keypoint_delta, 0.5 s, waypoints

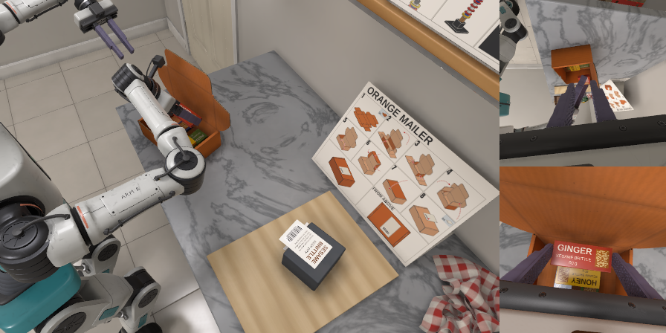R -214 779 759, 35 85 39, 74 0 -67, 114. L -413 688 943, 61 58 -55, 67 0 74, 30. Base. Camera 1694, 0 82 57, 100 0 0

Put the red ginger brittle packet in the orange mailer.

R503534503506500495495500505 L500500500 B500500500
